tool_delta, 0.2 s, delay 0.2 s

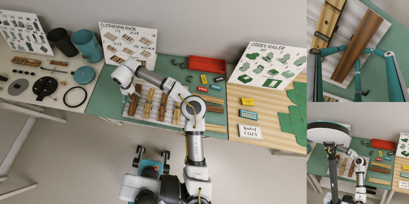R -152 758 311, 0 100 -1, -98 0 20, 43, tips 0 -42 199, 16 11 199, -19 11 199. Base. Camera 1634, 0 93 36, 100 0 0

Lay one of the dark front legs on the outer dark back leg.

R500502509500499500485t500509499i497491498m500495499 B500500500
